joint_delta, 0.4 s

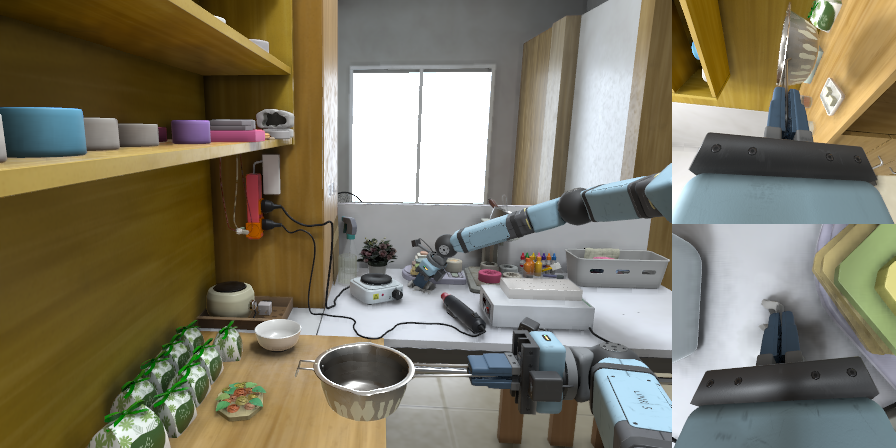R joints 47 70 -69 52 83 -34 -165, 588 -870 18, 47 -27 -84, -51 -86 0, 2. L joints 64 28 -100 124 -29 -105 5, 511 83 214, 100 9 -3, -3 0 -100, 4. Torso joints 267. Camera 596 695 535, 17 -96 -20, -98 -18 0

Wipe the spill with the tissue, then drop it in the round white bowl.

R437581492603500547555498 L500499499499497500499496
